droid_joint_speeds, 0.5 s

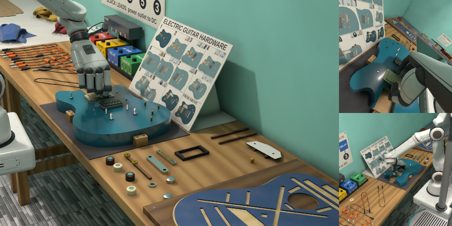R joints -30 1 127 -62 87 106, 440 58 849, 2 -3 -100, 10 -99 3, 17, tips 23 41 150, 24 95 155, 9 62 105, -14 57 94, -31 56 85. Torso joints 381. Base. Camera -66 -1515 1520, 40 82 -41, 90 -43 2

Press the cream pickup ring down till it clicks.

[0.00, 0.01, 0.00, 0.00, -0.01, 0.01, 1.00, 0.000, 0.015, -0.007, 0.002, -0.012, -0.005, 0.000, 0.000, -0.018, 0.000, 0.000, -0.014, 0.002, 0.001, -0.013, -0.001, 0.000, 0.000, 0.000]
